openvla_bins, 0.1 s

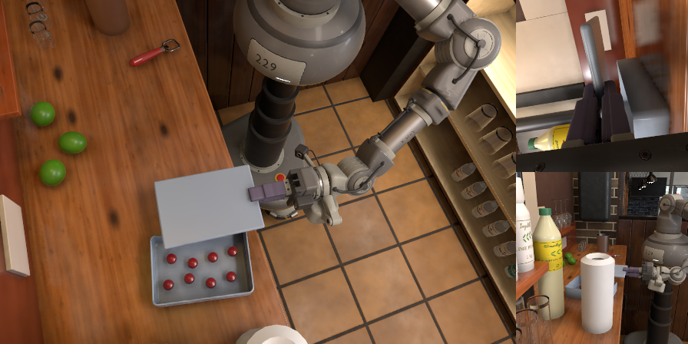R -7 48 803, -97 18 -19, -11 38 92, 8. Camera 834, 12 -39 -91

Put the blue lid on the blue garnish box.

129 144 123 127 130 132 0
